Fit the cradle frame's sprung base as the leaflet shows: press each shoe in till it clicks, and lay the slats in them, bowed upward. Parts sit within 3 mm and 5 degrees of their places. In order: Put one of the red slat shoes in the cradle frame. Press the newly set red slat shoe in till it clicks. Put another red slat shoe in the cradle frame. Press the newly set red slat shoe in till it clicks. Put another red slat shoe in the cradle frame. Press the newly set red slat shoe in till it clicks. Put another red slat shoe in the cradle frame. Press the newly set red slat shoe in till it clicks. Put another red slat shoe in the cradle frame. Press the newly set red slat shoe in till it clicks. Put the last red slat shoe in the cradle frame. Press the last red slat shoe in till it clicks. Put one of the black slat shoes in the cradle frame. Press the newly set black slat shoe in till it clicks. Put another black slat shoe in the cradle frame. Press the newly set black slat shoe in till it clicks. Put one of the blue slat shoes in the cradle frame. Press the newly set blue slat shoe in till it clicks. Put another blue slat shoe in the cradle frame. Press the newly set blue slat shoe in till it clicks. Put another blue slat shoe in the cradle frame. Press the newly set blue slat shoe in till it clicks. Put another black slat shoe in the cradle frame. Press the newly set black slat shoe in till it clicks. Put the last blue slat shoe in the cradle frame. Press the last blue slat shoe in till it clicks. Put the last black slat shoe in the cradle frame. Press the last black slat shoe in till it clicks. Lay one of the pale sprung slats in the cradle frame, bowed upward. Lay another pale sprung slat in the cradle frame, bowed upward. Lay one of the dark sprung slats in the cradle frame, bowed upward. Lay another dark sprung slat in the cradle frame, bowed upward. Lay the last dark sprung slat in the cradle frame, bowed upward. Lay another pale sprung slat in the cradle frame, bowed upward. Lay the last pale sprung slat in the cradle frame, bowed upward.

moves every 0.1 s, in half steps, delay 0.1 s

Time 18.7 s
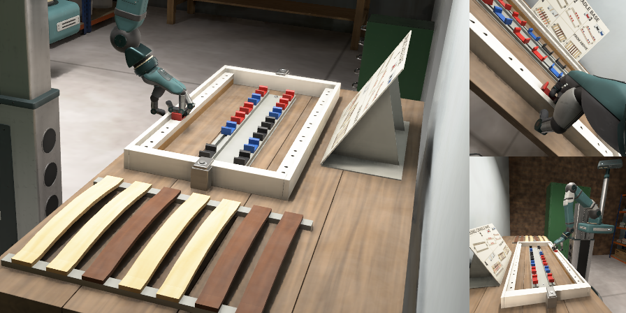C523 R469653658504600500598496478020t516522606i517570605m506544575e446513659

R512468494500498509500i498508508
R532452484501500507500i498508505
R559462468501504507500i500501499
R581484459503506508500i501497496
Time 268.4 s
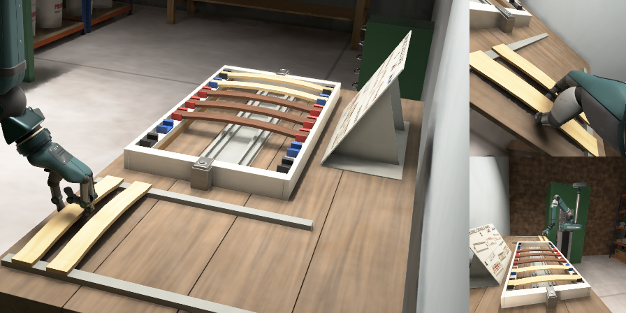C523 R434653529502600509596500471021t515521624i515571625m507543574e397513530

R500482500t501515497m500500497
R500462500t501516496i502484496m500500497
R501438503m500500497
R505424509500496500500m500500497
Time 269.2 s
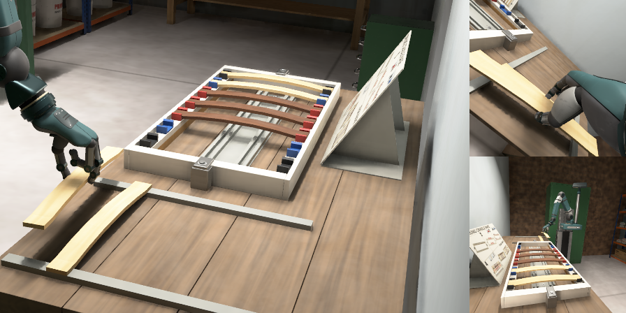C523 R438635535504600505599497484019t515522624i515570625m507544567e379500537

R544476572488466492500m500500497
R543476573488466492500
R545476579488466492500
R546474581488466492500m500501499
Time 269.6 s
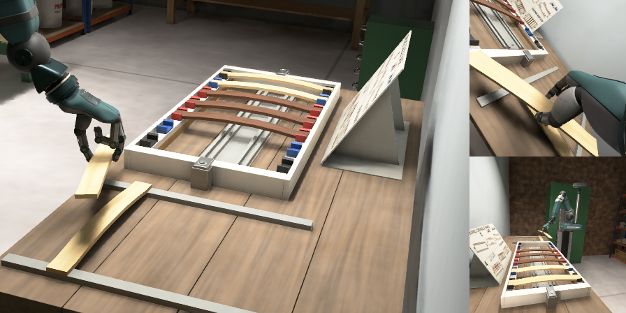C523 R447630549508600498599492508019t515522624i515570625m507544564e379499543

R546476581488466492500
R547476582489468490500
R548478585489468490500
R549478588487468490500
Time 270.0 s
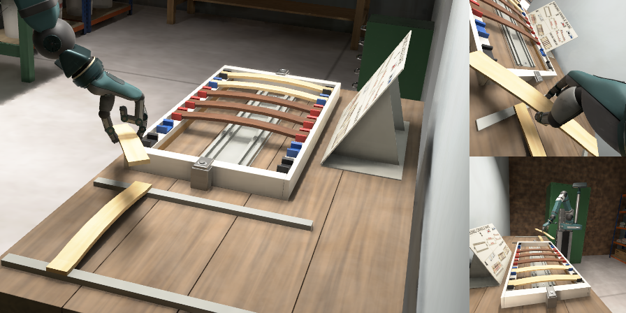C523 R458625564515598492594488532020t515522624i515570625m507545563e380501548

R550476590487466490500
R553474594487468490500
R553476594486468491500
R555476595485468490500
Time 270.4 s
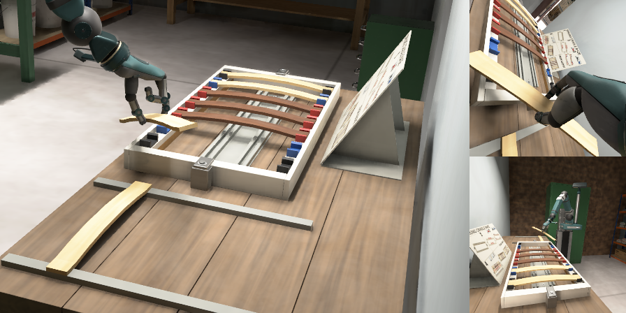C523 R469620582524596487583486554020t515522624i515570625m507545563e383503555

R554476596485468489500
R556476597485470489500
R556476597487472490500
R556476597485472489500
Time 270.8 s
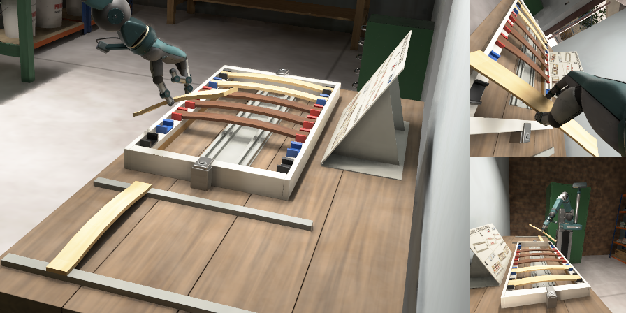C523 R481615601534592483568489573020t515522624i515570625m507545563e388509562

R554480596485472489500
R554486596485472489500
R557490595485474489500
R558492596485474490500
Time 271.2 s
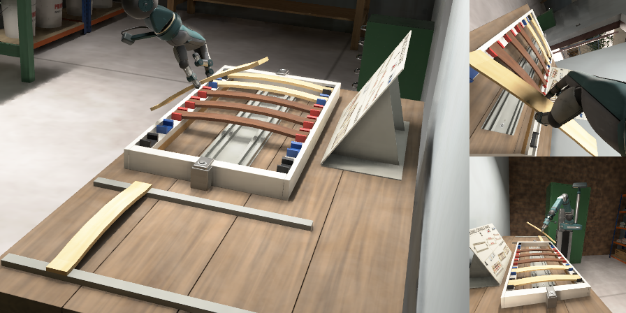C523 R493612620545587481551493586020t515522624i515570625m507545563e394517570

R555494595485476490500
R551496588486478491500
R540496570491482491500
R527496546493488492500
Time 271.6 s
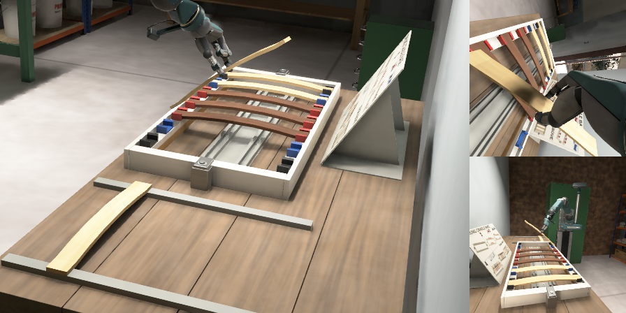C523 R504611639553583480536500593020t515522624i515570625m507545563e401531579

R513498524497494496500
hold
hold
hold
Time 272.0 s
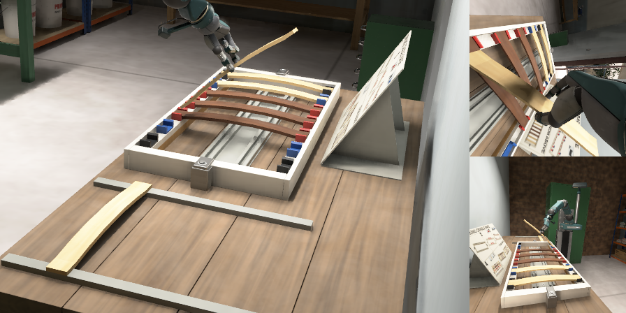C523 R507610643555581480532502595020t515522624i515570625m507545563e402534581

B499500500
B490500502
B475500504
B460500507
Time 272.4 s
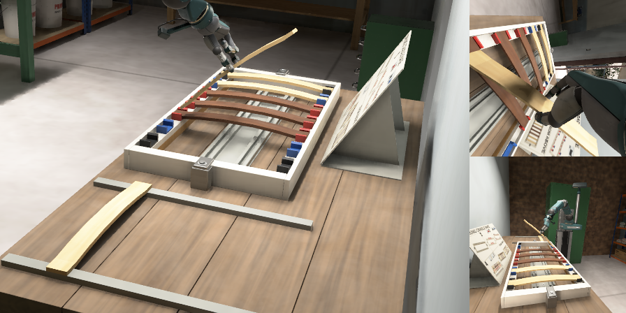C523 R506611642555581480532502595020t515522624i515570625m507545563e400534577

B452500508
B454500508
B465500506
B483500504
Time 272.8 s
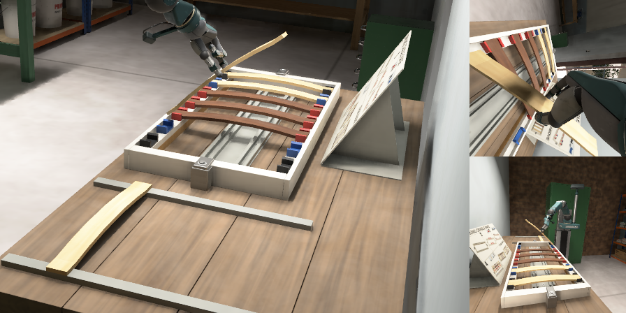C523 R498610627556581481530501595020t515522624i515570625m507545563e394534561

hold
hold
hold
hold
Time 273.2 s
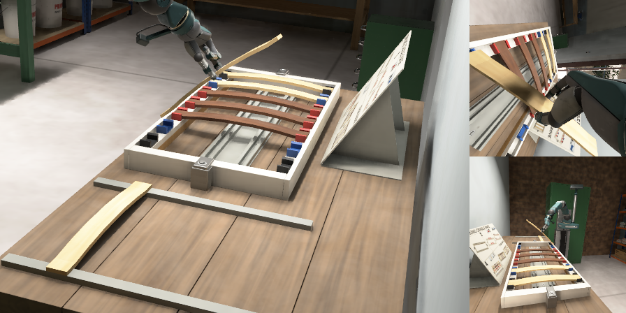C523 R496611627556581482529502596020t515522624i515570625m507545563e393534560

hold
hold
hold
hold
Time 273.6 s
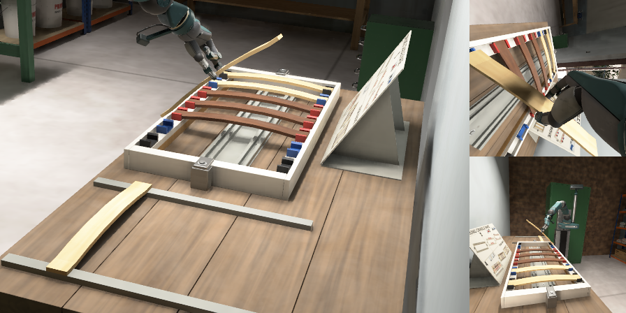C523 R497610626556581482530501596020t515522624i515570625m507545563e393534560

R499508497501500498500
R500518496500500496500
R500524496
R501528498
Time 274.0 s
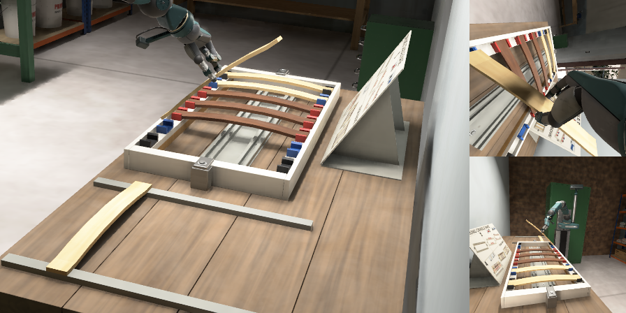C523 R497613625557580482529501596020t515522624i515570625m507545563e394534560

R503532499
R508534497
R518542495499500497500
R526548492498500495500
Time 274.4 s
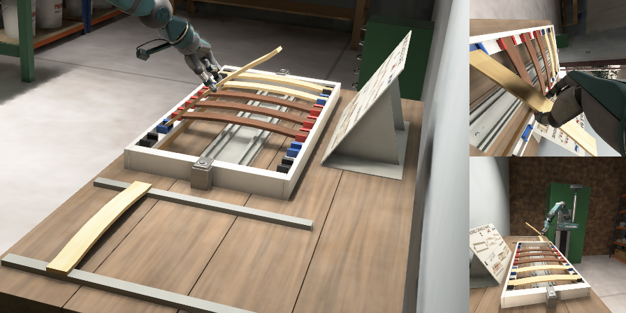C523 R498619625557580482530501596020t515522624i515570625m507545563e396539561

R526556492498500495500
R523558493498500495500
R518560495
R513560495500500496500
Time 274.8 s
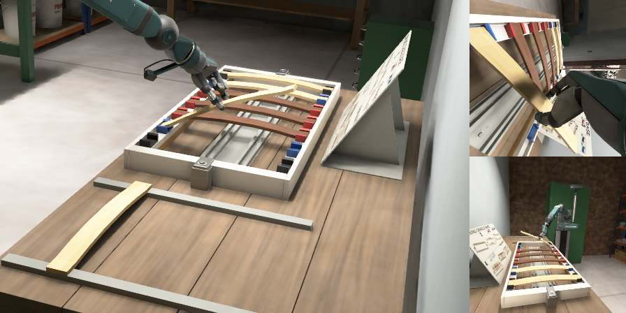C523 R503631623560578481529501596020t515522624i515570625m507545563e400549562

R509560495
R504556497
R503542499
R500528500
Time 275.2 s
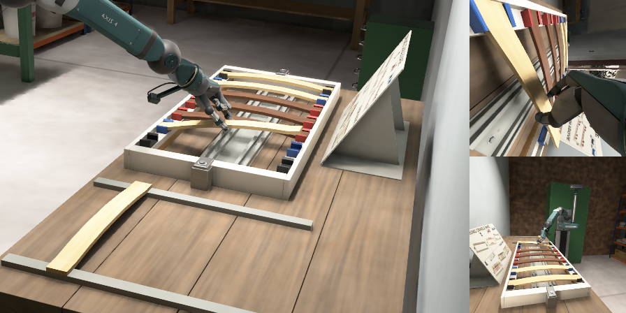C523 R505643623561577481529500596020t514522624i515570625m507545563e402558563

R497518501
R497514501t502512498i502488497
R497510501t501504499i501496499
Rt500499500i500501500
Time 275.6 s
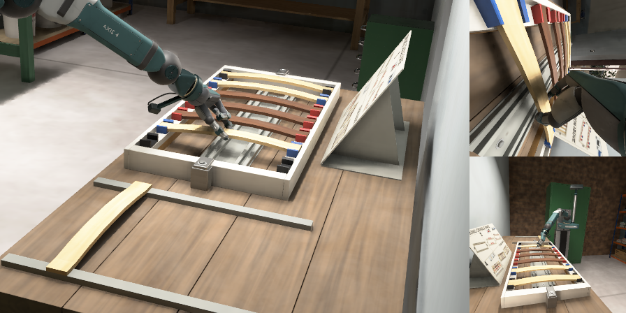C523 R505647623561577481529500596020t514522624i515570625m507545563e403560563

Rt500497500i500503500
Rt500495500i500505500
Rt501494500i500508500m500499505
Ri500506500m500500506
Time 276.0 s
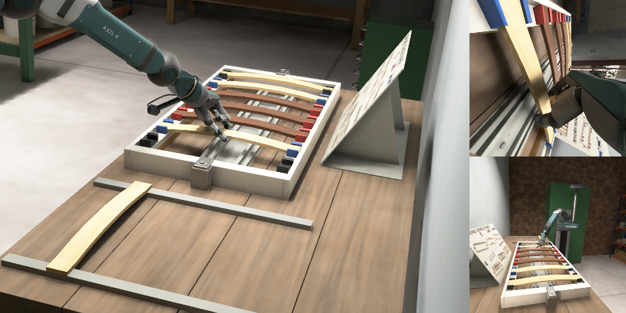C523 R505647623561577481529500596026t514518624i515574625m507545563e402560563

Rt501498500i500503500m500500507
Rm500500506
Rm500499505
hold
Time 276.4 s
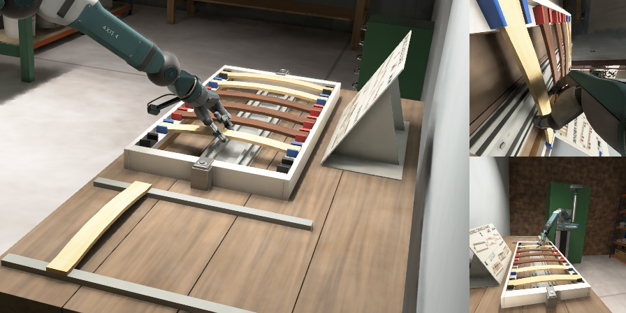C523 R505647623561577481529500596031t515515624i515578625m507544571e402560563

hold
R500482500t500499500i500501500
R499462497
R488452479505506503500
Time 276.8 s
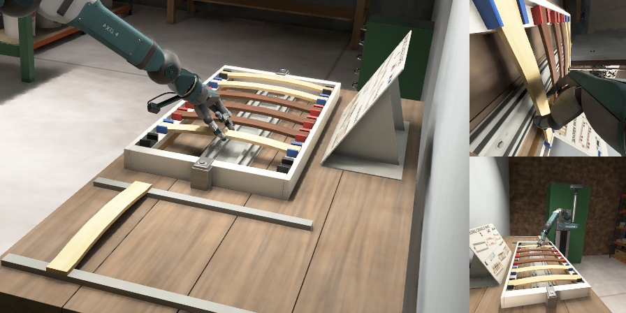C523 R505643623561577481529500596032t515515624i515579625m507543574e402557563

R477456456510514507500
R465472433517522510500m500500501
R458488420521526512500
R454500414521528512500
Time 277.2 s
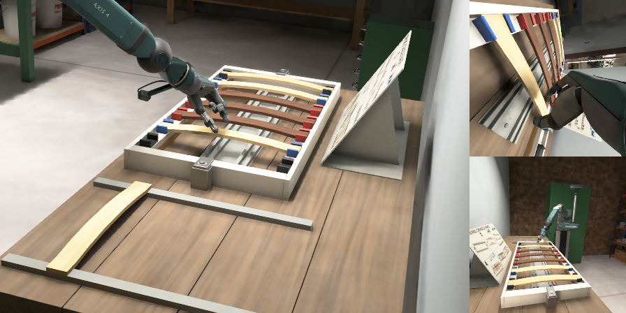C523 R498637611554582482542492590032t515514624i515579625m507543574e399541557

R455500412520528514500
R457502413520530514500
R457502413522530515500
R459502414520530514500
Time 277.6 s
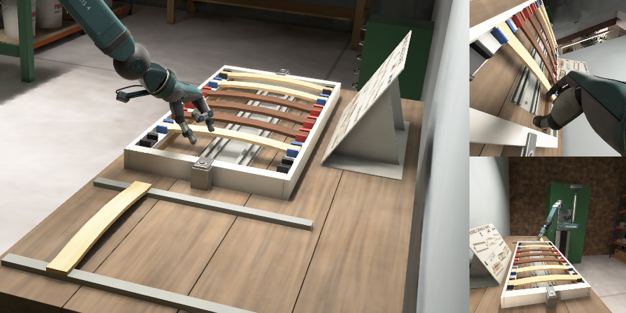C523 R488638594543589485561484578032t515514624i515579625m507543574e397530550

R458500416520530514500
R460500417519530516500
R460502417517530515500
R462504418518530513500
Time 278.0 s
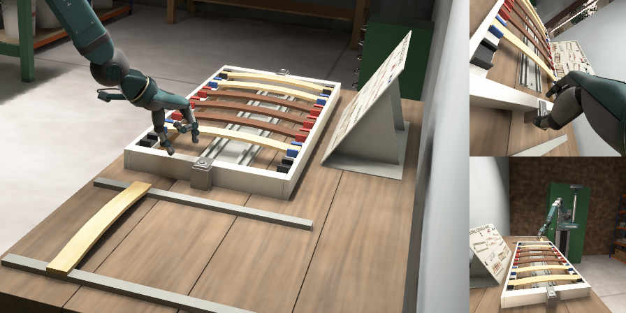C523 R479638577531595490577481560032t515514624i515579625m507543574e394522543

R461506419518532513500
R460510421518532513500
R462512422516532512500
R463512423516532512500
